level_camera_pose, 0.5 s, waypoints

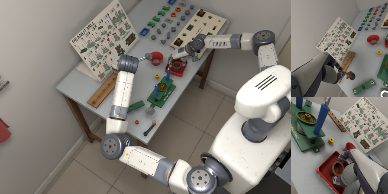R 162 1232 986, 0 100 0, -99 0 14, 49, tips 15 14 124, 24 78 125, 6 79 125, -10 43 56, -22 42 51. L -120 995 749, 0 100 0, 44 0 -90, 0, tips 16 -37 124, 16 -55 125, 7 -45 63, -10 -43 56, -22 -42 51. Base. Camera 1268, -2 85 53, 100 2 0
R540808496500600500401500514049t500500500i500500500m500500500r500500500l500500500 L470749437500600500544500410000t500500500i500500500m500500500r500500500l500500500 B500500500

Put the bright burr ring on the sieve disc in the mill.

R538790493500600500401500514068t500491500i500510500m500510500r500497508l501498507 Lt502487496i502512496
